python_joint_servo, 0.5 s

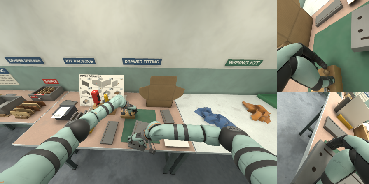R joints 63 36 -80 102 70 -47 21, 395 23 36, 0 0 -100, 26 96 0, 81, tips 13 -17 100, 18 94 102, 4 93 104. L joints 65 19 -51 39 101 -60 -29, 623 63 42, -1 0 -100, -49 87 1, 10, tips 13 -23 104, 13 -55 105, 5 -36 63. Torso joints 290. Base. Camera 126 3 631, 81 3 -59, 3 -100 0
right.servo_j([1.091, 0.627, -1.402, 1.777, 1.220, -0.827, 0.366])
right.gripper.move(0.081)
right.move_thumb(0.013, -0.017, 0.100)
right.move_index(0.018, 0.094, 0.102)
right.move_middle(0.004, 0.093, 0.104)
left.servo_j([1.143, 0.338, -0.887, 0.683, 1.756, -1.045, -0.498])
left.gripper.move(0.010)
left.move_thumb(0.013, -0.023, 0.104)
left.move_index(0.013, -0.055, 0.105)
left.move_middle(0.005, -0.036, 0.063)
torso.move(0.290)
base.move(0.000, 0.000, 0.000)

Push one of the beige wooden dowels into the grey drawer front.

right.servo_j([1.090, 0.628, -1.401, 1.778, 1.217, -0.827, 0.370])
right.move_thumb(0.012, -0.012, 0.101)
right.move_index(0.017, 0.084, 0.105)
right.move_middle(0.004, 0.087, 0.105)
left.servo_j([1.159, 0.316, -0.878, 0.631, 1.765, -1.047, -0.528])
left.gripper.move(0.011)
left.move_index(0.013, -0.056, 0.106)
left.move_middle(0.005, -0.036, 0.062)
